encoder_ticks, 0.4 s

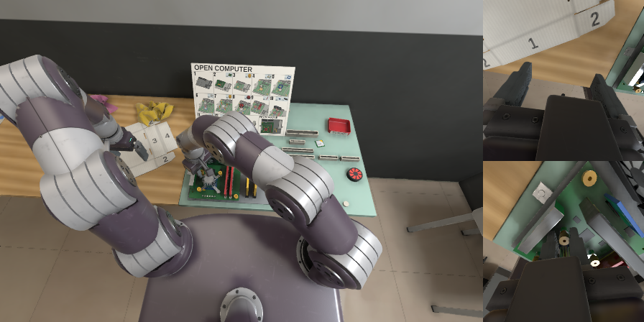R joints -50 55 23 64 0 38 -3, 371 187 44, 0 0 -100, 80 -60 0, 21. L joints 37 22 33 92 0 32 -37, 369 426 152, 1 0 -100, 0 -100 0, 94. Torso joints 807. Base. Camera 8 7 809, 48 2 -88, 5 -100 0
1474,2677,2313,2774,2045,2477,2018,21,2473,2299,2418,3100,2049,2417,1622,94,807,0,0,2048

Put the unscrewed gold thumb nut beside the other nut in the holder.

1474,2681,2311,2769,2046,2484,2293,0,2474,2299,2418,3100,2049,2417,1621,94,807,0,0,2048
